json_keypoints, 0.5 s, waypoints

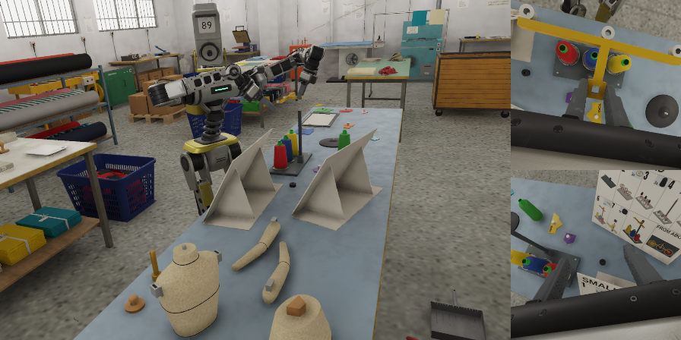R 487 -11 375, 37 60 -71, 85 -52 0, 75. L 362 280 356, -33 -18 -93, -49 87 0, 23. Base. Camera 1668 -1010 712, -74 56 -37, 62 78 -6
{"right": {"points": [442.6, -83.1, 460.5, 446.8, 13.8, 375.2, 528.0, -36.3, 375.6]}, "left": {"points": [401.0, 302.5, 467.6, 351.1, 299.4, 356.3, 372.4, 261.6, 356.3]}, "base": [0.0, 0.0, 0.000]}

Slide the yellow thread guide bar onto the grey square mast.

{"right": {"points": [442.5, -83.2, 460.6, 446.6, 13.7, 375.2, 527.9, -36.5, 375.8]}, "left": {"points": [397.8, 302.0, 452.1, 355.2, 288.8, 340.3, 365.4, 271.0, 340.4]}}
